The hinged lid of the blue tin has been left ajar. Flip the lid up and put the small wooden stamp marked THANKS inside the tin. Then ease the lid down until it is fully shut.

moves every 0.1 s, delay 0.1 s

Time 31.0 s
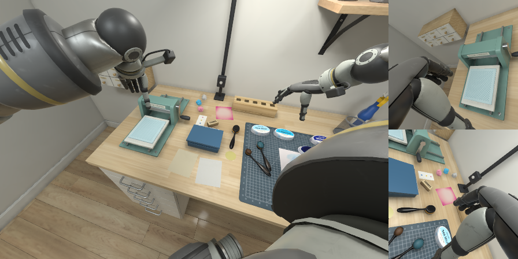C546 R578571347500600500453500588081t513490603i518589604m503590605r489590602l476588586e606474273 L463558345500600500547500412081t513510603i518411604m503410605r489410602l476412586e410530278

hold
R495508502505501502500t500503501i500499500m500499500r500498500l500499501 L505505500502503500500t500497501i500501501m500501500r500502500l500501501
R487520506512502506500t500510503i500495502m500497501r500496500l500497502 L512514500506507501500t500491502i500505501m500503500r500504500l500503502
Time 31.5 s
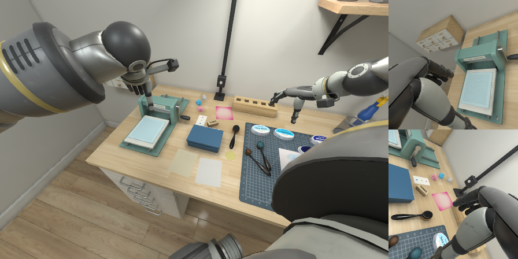C546 R575576349495599512455487588080t513495605i518586605m503588606r490587602l476586587e609478274 L466562345499600506541506409079t513505605i518416606m503412605r490413602l476414587e410532278

R471538516521504510500t500514502i500490502m500496500l500497501 L528531500514516501500t500484502i500507501m500506500
R467536522517504508500t500501500i500498500m500499500l500498501 L529532500514517501500t500499500i500499499m500503500
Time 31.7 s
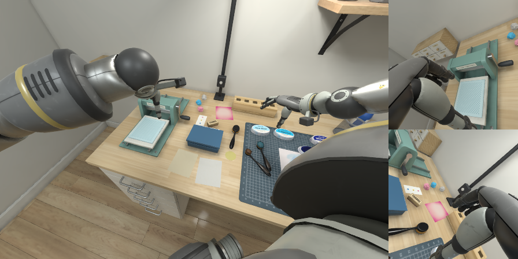C546 R569585353487595528459469586075t513497605i518583606m503586605r490585602l476584588e616490276 L472568346500599515530515406075t513504605i518418606m503414605r490415602l477417589e410536277

R465532529510504504500t500500499i500499499m500496500r500497500l500498501 L528532500513517501500t500501498i500497498m500505500r500503500l500501500e502522497
R464527534502504501500i500501499m500496500r500497500 L528533500513516501500t500506498i500494498r500503500e503522497
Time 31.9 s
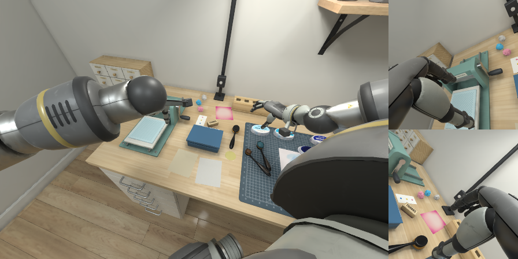C546 R561592358483591538463458583068t512502606i518580606m503585606r490583602l476583588e620504283 L478575346501597525518524405065t513497606i517423607m503417605r490417602l477419589e410542277

R466520536496504499500t500499499i500498499m500496500r500496500 L527531500513516501500t500501499i500500498m500505500r500505500l500501501e504523496
R468514536493503497500t500501500m500495500l500498501 L525529500512515501500t500496500i500496499m500502500e505524496
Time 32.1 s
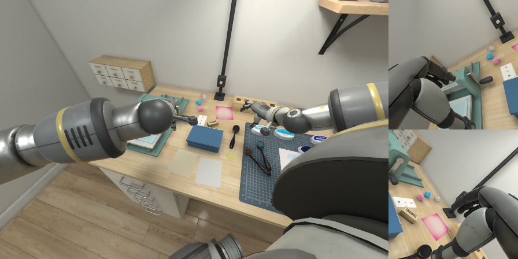C546 R554597366484591538466458584069t513499605i518580606m503582605r490581602l476582589e619515292 L485582346504594534506534406068t513501605i517421607m503419605r490419602l478422590e411546276

R470510535491502496500t500508501i500495501m500498500r500496500l500496501 L522527501511513501500t499500500i500492498r500501500l499501500e505523496
R473509533489502496500t500499500i500499500m500500499r500499500l500499500 L520527501510512500500t500497500i500495499m500503500r500502500e506522496
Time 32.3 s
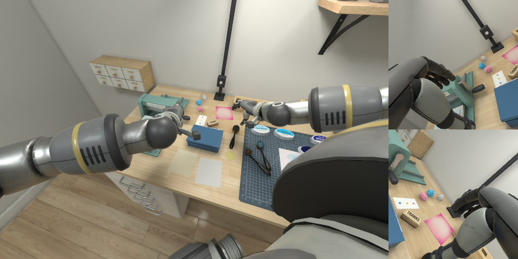C546 R547600373487593533467464587066t513500605i518578605m503579605r490579602l476581590e617525298 L490587347507591541496542409067t513499605i517419606m503421605r490422602l477421590e412551275

R474507532488502496500t500501500i500499500m500498500r500498500l500499501 L518526501509511500500t500498500i500503499m500504500r500503500l500501501e506521495
R472508534487502495500t500500499i500498499m500495500r500497500l500498501 L517528501509510501500t500496500i500509500m500505500r500504500l500502501e508523494
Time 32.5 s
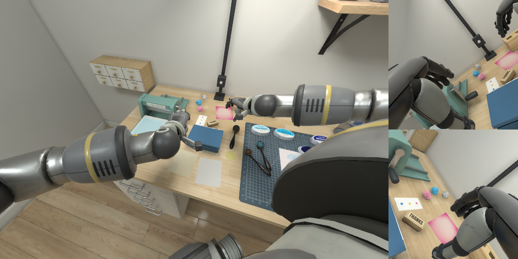C546 R542602380490596525468473591063t513502605i518576606m503580605r490578602l476579590e614536302 L494593347510588547488548413068t513499605i517415606m503422605r490422602l477423590e413556274

R468511538485502494500 L517534502508510501500t500498500i500508500m500501500r500502500l500501501e511526493
R467520537485501494500t500502499i500498500m500496500 L514540503506508500500t500488500i500503501m500504500r500502500e512528493
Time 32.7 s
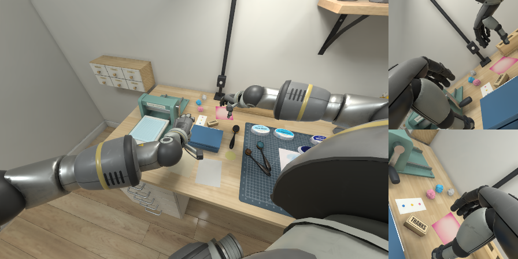C546 R536604388494599516469483594061t513503605i518575605m503576605r490576602l476578591e608548307 L498599348513585552481553418061t513497605i517422605m503425605r490425602l477423591e415561274

R472532530488500496500t500505500i500496500r500499500 L508542504504505500500t500501500i501500500m500501500r500501500e513527492
R482540519493500497500t500514500i500492501m500496500 L504539503502502500500t500501500i500502500l500501500e512523492
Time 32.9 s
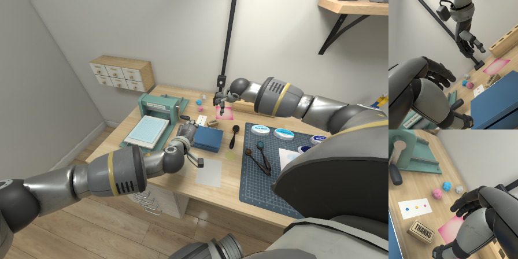C546 R529609395498600504469495595058t513504604i518574605m503574605r490575602l476576591e597557315 L501608348516583554477556421055t513492605i517424606m504426605r490425602l477423591e418567272

R493539509497501498500t500501500i500500501m500499500 L502530503i500503499e511518494
R499530502t500497500i500503500 L502521502e508512496
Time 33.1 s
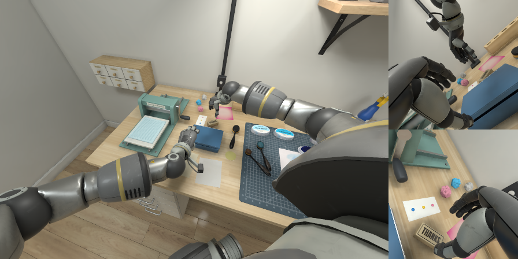C546 R526617398500600500469500595048t513511605i518569606m503572605r490575602l477576591e588563319 L502616349516582555476557422057t513495605i518425606m504427605r490426602l477424591e421572270

R501516499m500502500
L500502500l500501501
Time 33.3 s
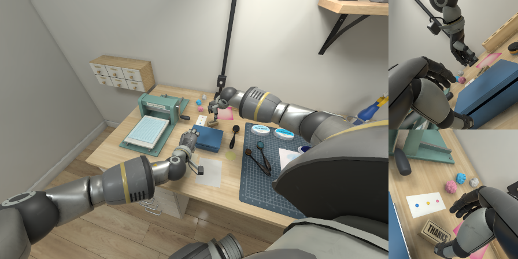C546 R526623398500600499469501595053t513507605i518573606m503573605r490574602l477576591e586565319 L502620350516582555476557422056t513495605i517426605m504427605r490426602l477425591e422575269

Rm500501500
Ll500501500
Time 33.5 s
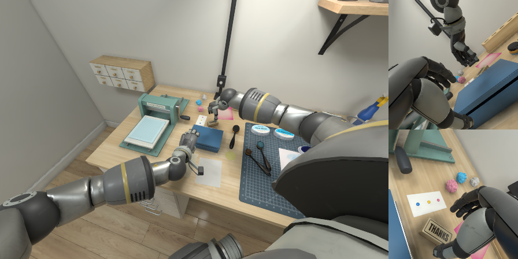C546 R526623398500600500470500595056t513505605i518574605m503574605r490574602l477576591e586566319 L502620350517582555476557422056t513495605i517426605m504427605r490426602l477425591e423575269

R500505502500499500500t500503500i500497500m500497500r500497500l500495501 Ll500499500
R501514505500497500500t500504500i500495500m500495500r500495500l500493501
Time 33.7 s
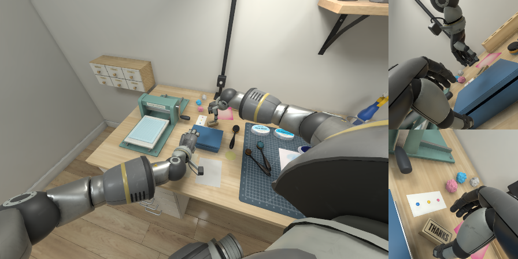C546 R526624398500600500469500595056t513505605i518574605m503574605r490574602l477576591e586566319 L502620350517582555476557422056t513495605i517426605m504427605r490426602l477426592e423575269

R502522506500496500500t500504500m500495500r500495500 Ll500499500
R502526506501497500500t500504500i500495500m500495500r500495500l500496500
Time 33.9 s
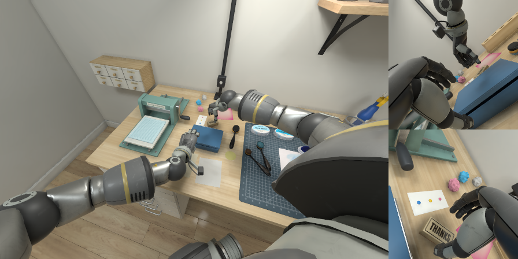C546 R526627399500600500467501594050t513508605i518570605m504570605r490571602l477571592e584567319 L502620350517582555476557422056t513495605i517426605m504427605r490426602l477424591e423575269

R501525503t500504500i500495500m500495500r500495500l500497500
R501522501500499500500t500504500i500495500m500495500r500495500l500497500
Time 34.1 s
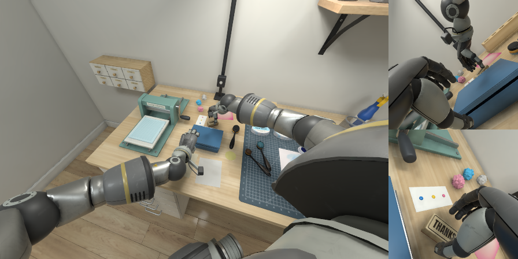C546 R526633400500600500465500594046t513510605i518568605m504568605r490568602l477569592e582569319 L502620350516582555476557422056t513495605i517426605m504427605r490426602l477424591e423575269

R500517500t500504500i500495500m500495500r500495500l500496500
Rt500504500i500495500m500495500r500495500
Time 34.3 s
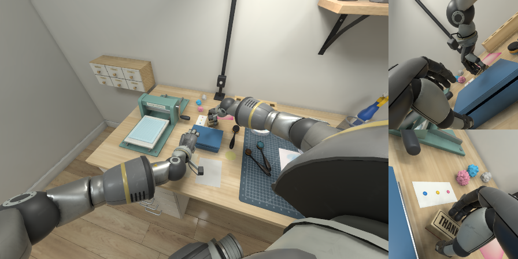C546 R527637401500600500465500594040t513512605i518565605m504565605r490565602l476567592e581571319 L502620350516582555476557422056t513495605i517426605m504427605r490426602l477424591e423575269

Rt500504500i500495500m500495500r500495500l500497500
Rt500505500i500495500m500495500r500495500l500496500
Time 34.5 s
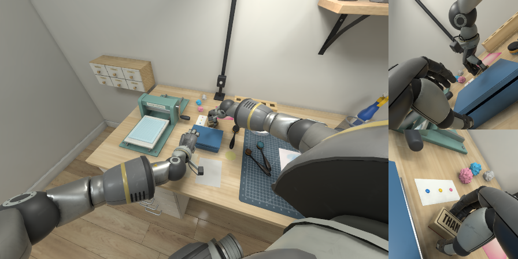C546 R526639401500600500464500593035t513514605i518562605m504562605r490562602l476564592e580572318 L502620350516582555476557422056t513495605i517426605m504427605r490426602l477424592e423575269

Rt500505500i500495500m500495500r500495500
Rt500505500i500495500m500495500r500495500l500496500
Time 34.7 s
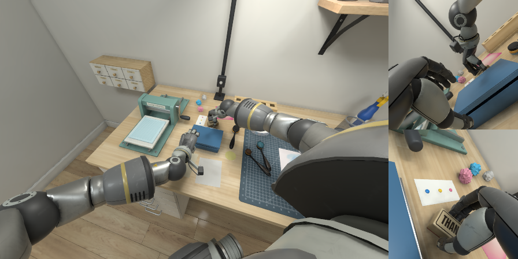C546 R526638401500600500464500593029t513517605i518559605m504559605r490559602l476562592e580572318 L502620350516582555476557422056t513495605i517426605m504427605r490426602l477424591e423575269

Rt500500499m500499500r500495500l500496500
Rt500506499i500497499m500499499r500495500l501493500
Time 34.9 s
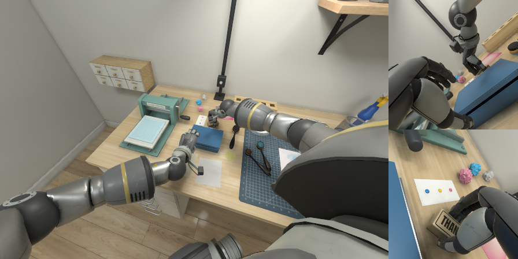C546 R526638401500600500464500593027t513517605i518557606m504557606r490557602l476560592e580572318 L502620350516582555476557422056t513495605i517426605m504427605r490426602l477424591e423575269

R500501500t501513497i500495498m500498498r500499500
R500493500t501518496i500494498m500496499r500498499
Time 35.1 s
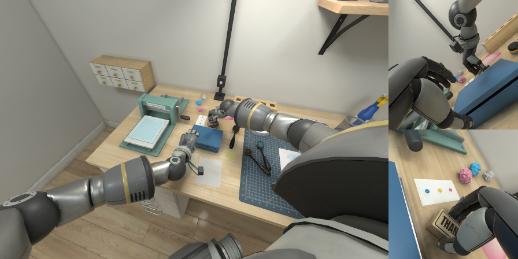C546 R527638401500600500465500593027t513517605i518556605m504557605r490555603l477556592e580572318 L502620350516582555476557422056t513495605i517426605m504427605r490426602l477424591e423575269

R500478500m500497499
R503464498500502500500i500492498m500496499
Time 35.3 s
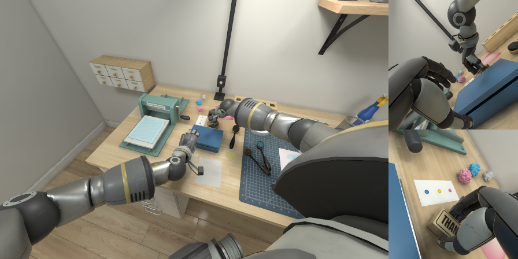C546 R527636400500600500465500594025t514519604i518557605m503557605r489556603l477554592e580571318 L502620350517582555476557422056t513495605i517426605m504427605r490426602l477424591e423575269

R508456492500505500500
R515461482500509500500t500515497
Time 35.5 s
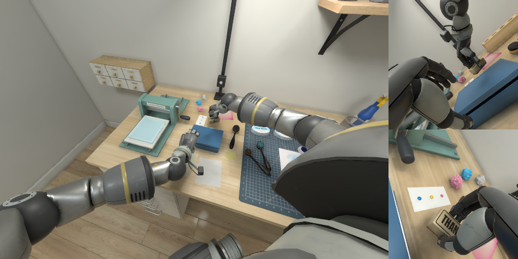C546 R527628400500600500467500594025t514519604i518557605m503557605r489556602l477554592e583569318 L502620350517582555476557422056t513495605i517426605m504427605r490426602l477424591e423575269

R525476470500515500500
R532489462500520500500
